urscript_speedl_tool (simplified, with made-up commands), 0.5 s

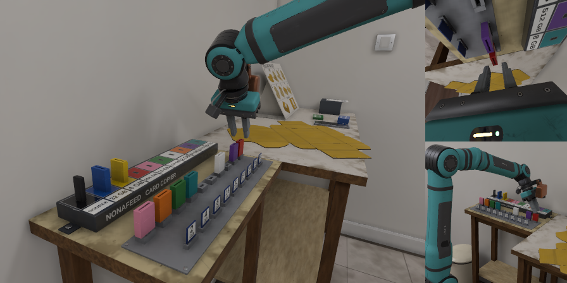R 81 178 692, 21 87 45, -90 0 43, 25. Camera 258, 1 29 96, 100 -4 0

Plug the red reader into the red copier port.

speedl(in_tool([0.026, -0.002, 0.045, 0.00, 0.00, 0.00]), a=5)
rq_move(196)
